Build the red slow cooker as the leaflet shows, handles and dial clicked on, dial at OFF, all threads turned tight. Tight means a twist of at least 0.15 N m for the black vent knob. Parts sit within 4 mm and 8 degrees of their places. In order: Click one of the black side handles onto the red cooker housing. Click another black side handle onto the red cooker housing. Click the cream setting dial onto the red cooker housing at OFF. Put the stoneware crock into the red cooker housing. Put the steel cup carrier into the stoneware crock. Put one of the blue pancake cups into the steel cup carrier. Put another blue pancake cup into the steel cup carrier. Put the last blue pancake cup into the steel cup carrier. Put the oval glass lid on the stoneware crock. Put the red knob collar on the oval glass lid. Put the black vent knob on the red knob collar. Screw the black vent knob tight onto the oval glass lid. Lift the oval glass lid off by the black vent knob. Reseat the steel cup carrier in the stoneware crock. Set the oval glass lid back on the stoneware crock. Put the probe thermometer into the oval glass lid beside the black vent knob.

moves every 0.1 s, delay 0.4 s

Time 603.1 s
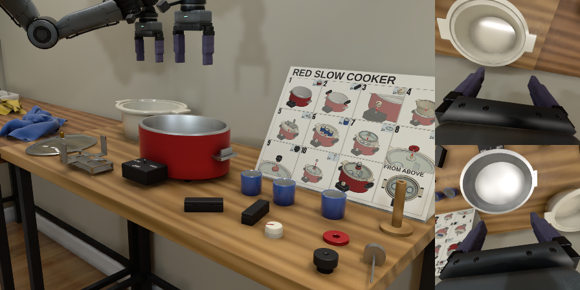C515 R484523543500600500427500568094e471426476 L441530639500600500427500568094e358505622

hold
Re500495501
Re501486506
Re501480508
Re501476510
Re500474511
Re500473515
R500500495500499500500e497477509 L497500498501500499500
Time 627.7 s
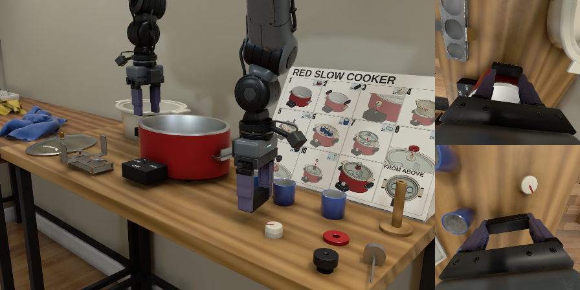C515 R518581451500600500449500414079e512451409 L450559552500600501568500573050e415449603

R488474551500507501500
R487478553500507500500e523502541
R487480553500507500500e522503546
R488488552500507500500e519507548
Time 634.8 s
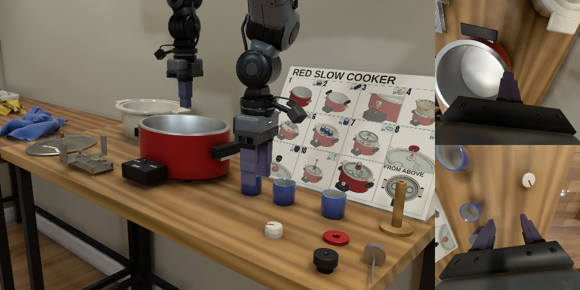C515 R520574451500600500452500412054e510447404 L478555554499600500568501573000e426448590

R502503491500496500500
R501502497500498500500
hold
hold
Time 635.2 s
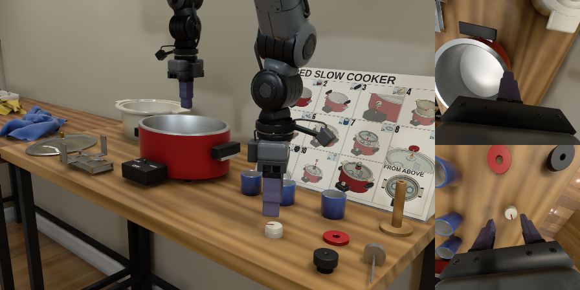C515 R525580433500600500479500402054e506445399 L478555554500600500568500573000e426448590

hold
hold
hold
hold
hold
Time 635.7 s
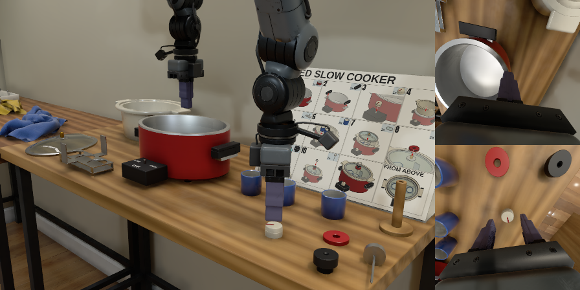C515 R525580431500600500482500402054e506445399 L478555554500600500568500573000e426448590

hold
R500512501
R500524501
R499524501
R500517500
R500508499
R500502500
hold
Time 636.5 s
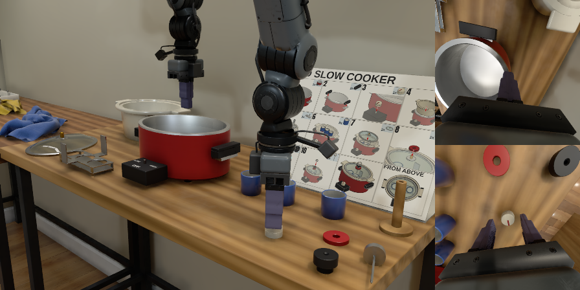C515 R525586432500600500482500402054e508449402 L478555554500600500568500573000e426448590

R500500500500500500466
hold
hold
hold
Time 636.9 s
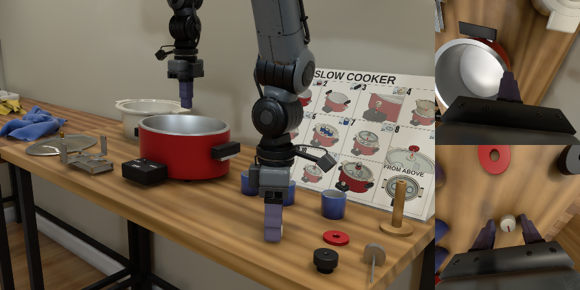C515 R525590432500600500482500402054e509452405 L478555554500600500568500573000e426448590

hold
hold
hold
hold
R494489505500498500500
